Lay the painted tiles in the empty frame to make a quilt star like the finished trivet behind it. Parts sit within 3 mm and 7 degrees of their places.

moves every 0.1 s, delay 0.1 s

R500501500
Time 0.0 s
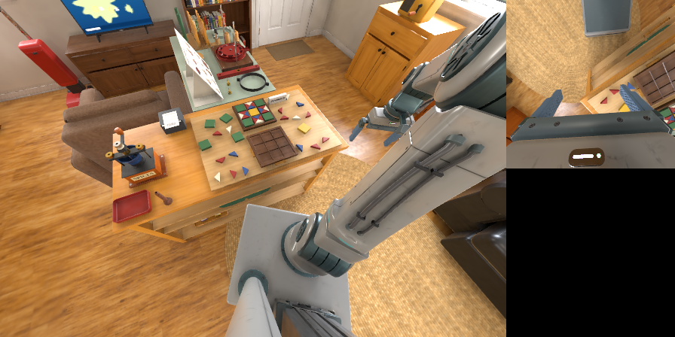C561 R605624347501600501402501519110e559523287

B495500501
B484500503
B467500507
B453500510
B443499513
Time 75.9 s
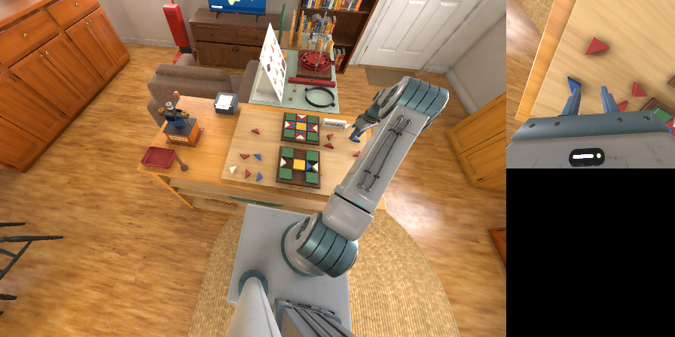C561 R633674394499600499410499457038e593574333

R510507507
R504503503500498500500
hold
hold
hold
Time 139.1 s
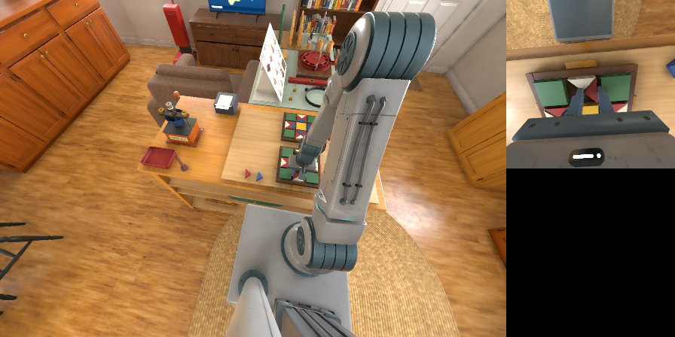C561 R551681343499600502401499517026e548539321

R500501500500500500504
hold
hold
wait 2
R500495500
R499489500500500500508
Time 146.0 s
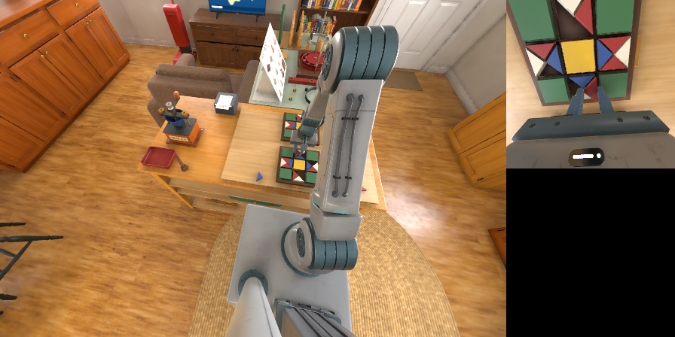C561 R557677373500600501401499517026e545546329

R500508500
hold
hold
hold
R500501500500500500510
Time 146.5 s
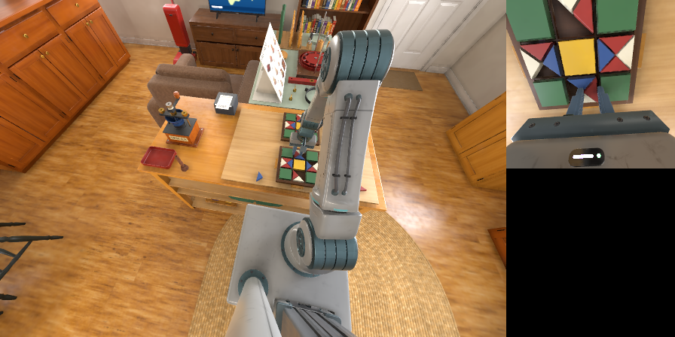C561 R557681373500600501401499517026e546548331

R500501500500500500504
hold
hold
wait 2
R500495500
R502489501500501500508
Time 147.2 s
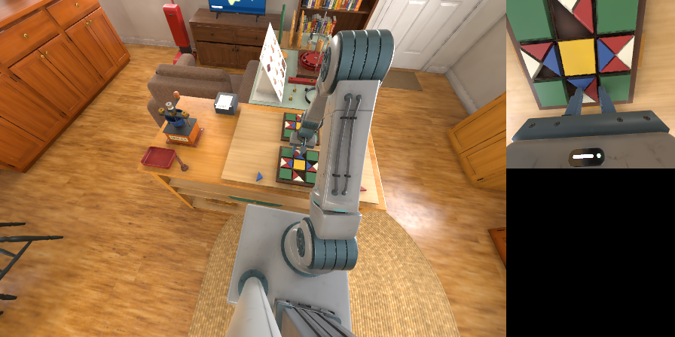C561 R557680373500600501401499517030e546548331

R509486506500504500500
R518487512500507500500
R529490519500509500500
R537493523500510500500
R542496526500510500500
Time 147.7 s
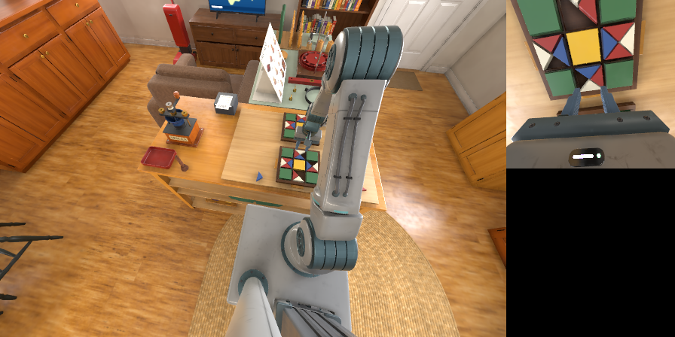C561 R561675376500600501403499524038e548546329

R544498528500510500500
R545499528500510500500
R545501529500511500500
R546503529500511500500
R544506528500511500500
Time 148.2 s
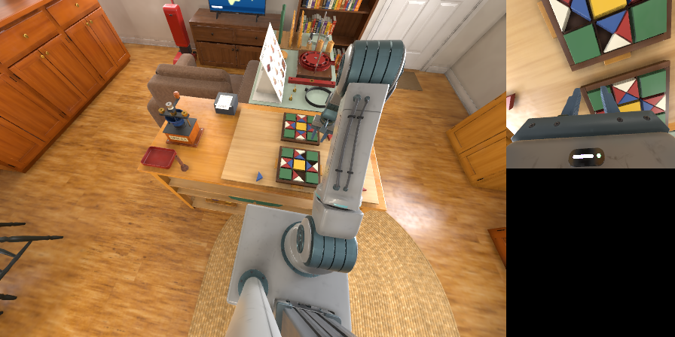C561 R585672391500600500409499542038e557554335

R542509526500510499500
R538511524500510499500
R530512519500509500500
R521511513500508500500
R510508507
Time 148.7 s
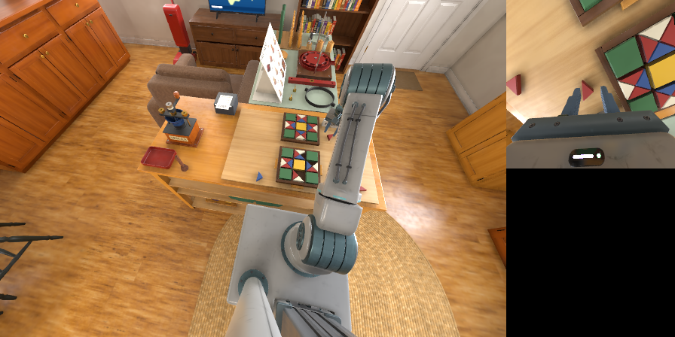C561 R605676403500600500418500557038e567569342

hold
hold
hold
hold
R500507500500501500500
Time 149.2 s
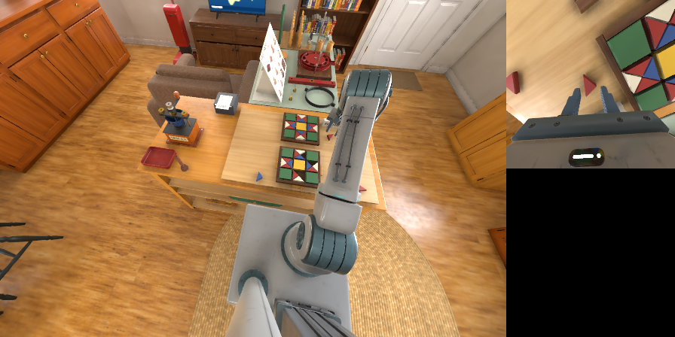C561 R607678405500600500420500561038e568572344

R501513499
R501516499
R500513500
R500509500
hold
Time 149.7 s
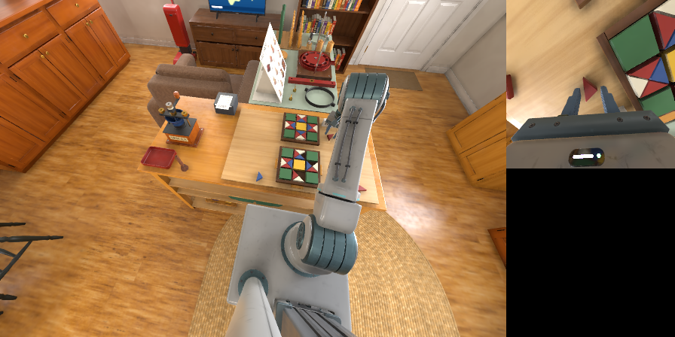C561 R607683405500600500421500561038e569575345

R500502500
hold
R500501500501500500483
hold
R500501500500500500500
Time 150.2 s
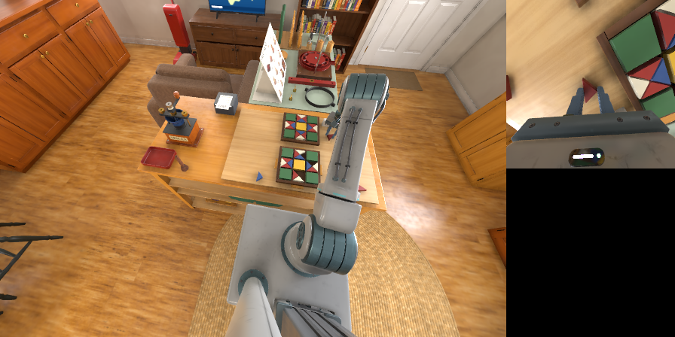C561 R607684405500600500421500561026e569575345

hold
R500501501500500500493
R500501500500500500504
hold
hold
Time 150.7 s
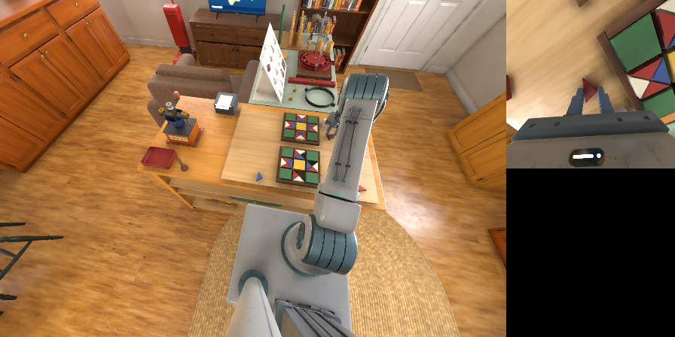C561 R607684405500600500421500561026e569575345

hold
hold
R501494500
R499487499
R491482493500496500500
R481481485500492500500
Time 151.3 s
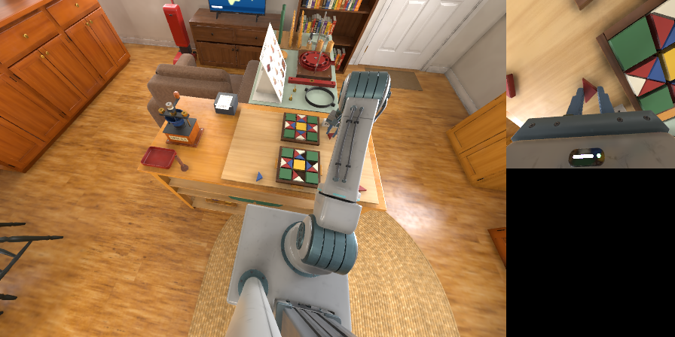C561 R607680405500600500421500561026e569574345

R470483477500489500500e479462483
R462486471500488500500
R456491467499488500500
R454494465499487500500
R453499464499487500500
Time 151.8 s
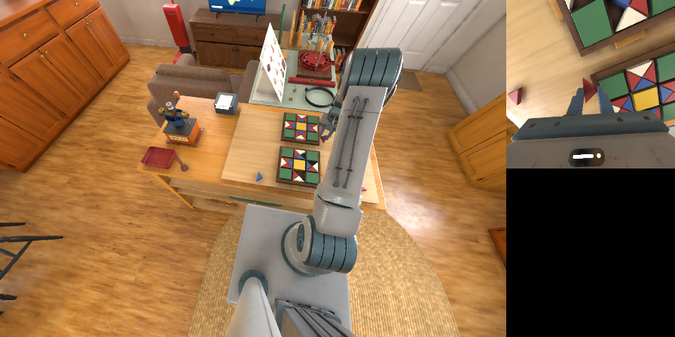C561 R590673392500600500411500545026e560558337

R454502464500487500500
R456505466500488501500
R460507469500488501500
R469508476499489500500
R479507484499490500500
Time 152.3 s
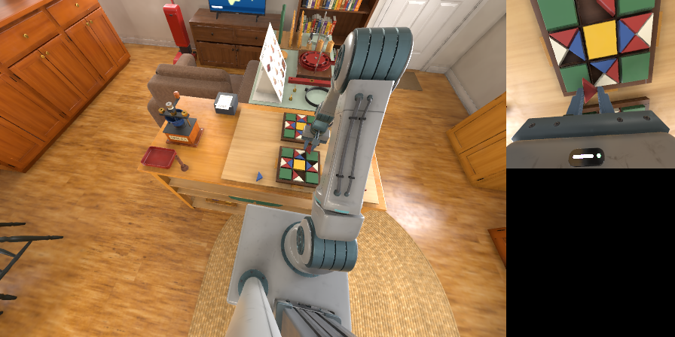C561 R568674375500600500403500524026e551546329

R490505492
R497503497500498500500
hold
hold
hold
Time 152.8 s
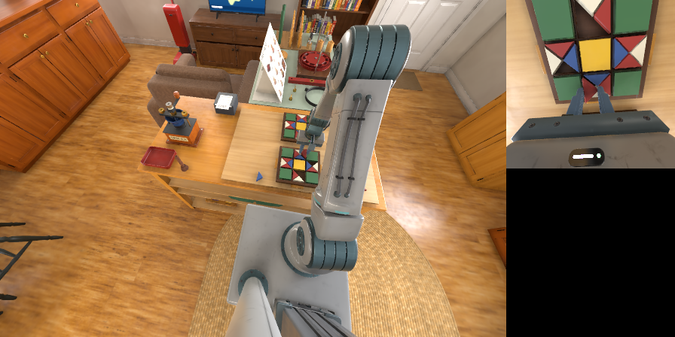C561 R564676372500600500402500517026e549545328

R500504501
R500507501501500500500
R500510500
R500510500
R500509500
R500508500
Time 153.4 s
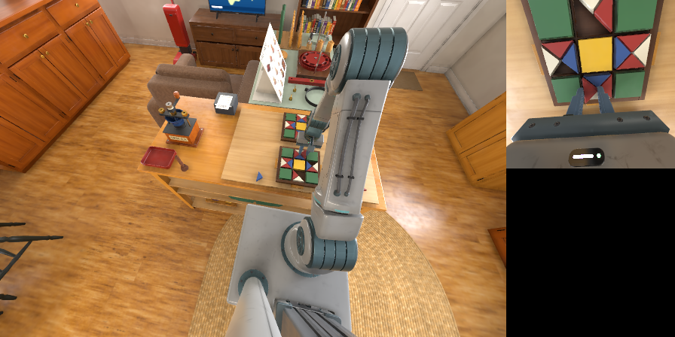C561 R564679372500600501402500517026e549547329

hold
hold
hold
R500501500500500500510
R501501500500500500504
